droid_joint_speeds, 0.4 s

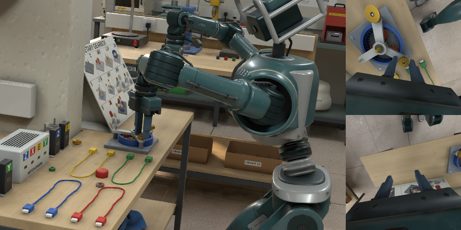R joints 119 56 -96 113 -68 101 -123, 386 -237 173, 0 0 -100, -1 100 0, 60. L joints 111 36 -107 113 -76 80 -59, 399 116 60, 1 1 -100, -73 69 0, 33. Torso joints 311. Base. Camera 38 1747 574, 16 -95 -26, -98 -19 9

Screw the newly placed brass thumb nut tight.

[0.00, 0.00, 0.00, 0.00, 0.00, 0.00, 0.00, 0.46, 0.17, -0.05, -0.19, 0.00, 0.10, -0.14, 1.99, 0.70, 0.000, 0.000, 0.000, 0.000]
